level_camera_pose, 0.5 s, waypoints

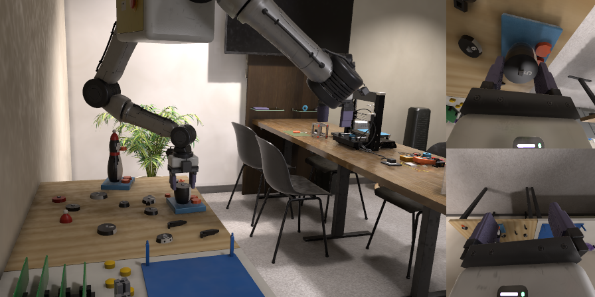R 358 187 1311, 0 100 0, 45 0 -89, 94. L -124 440 1381, 0 100 0, 92 0 38, 56. Base. Camera 1323, 1 22 98, 100 -4 0
R590547578500600500545500411094 L469610595500600500592500538056 B500500500

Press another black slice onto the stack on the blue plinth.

L469608595500600500593500537071
